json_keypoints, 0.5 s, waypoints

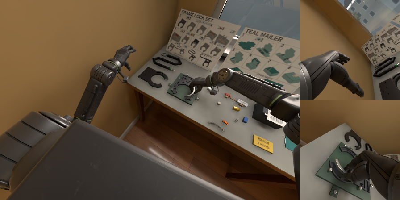R 593 -49 832, 0 0 -100, 30 95 0, 5, tips 13 27 105, 21 43 106, 6 46 105, -9 36 47, -18 35 42. L 521 312 997, 70 0 -71, -71 -1 -70, 81, tips 13 10 103, 18 -89 104, 3 -90 105, -11 -90 102, -24 -88 86. Base. Camera 117 29 1365, 49 22 -84, 40 -91 0
{"right": {"points": [592.8, -49.5, 952.2, 588.9, -61.1, 832.2, 596.3, -37.5, 832.2], "thumb": [13.1, 27.3, 105.1], "index": [20.7, 43.3, 105.8], "middle": [5.8, 45.9, 104.8], "ring": [-8.9, 36.1, 47.0], "little": [-18.4, 35.3, 42.5]}, "left": {"points": [436.1, 311.7, 1082.6, 484.8, 311.3, 962.0, 556.3, 312.0, 1032.7], "thumb": [12.6, 10.4, 103.3], "index": [17.7, -89.1, 104.2], "middle": [3.3, -89.6, 105.2], "ring": [-10.5, -90.1, 102.1], "little": [-23.6, -87.9, 85.7]}, "base": [0.0, 0.0, 0.000]}

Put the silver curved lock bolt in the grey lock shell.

{"right": {"points": [593.8, -52.5, 950.2, 589.1, -59.8, 830.1, 596.0, -41.0, 830.3], "thumb": [17.4, 46.6, 98.1], "index": [18.1, 36.0, 103.4], "middle": [5.0, 39.8, 101.7], "ring": [-9.0, 36.4, 47.0], "little": [-18.1, 35.3, 42.4]}, "left": {"points": [436.2, 311.8, 1082.5, 484.9, 311.4, 961.8, 556.4, 312.2, 1032.6]}, "base": [0.0, -0.1, 0.000]}
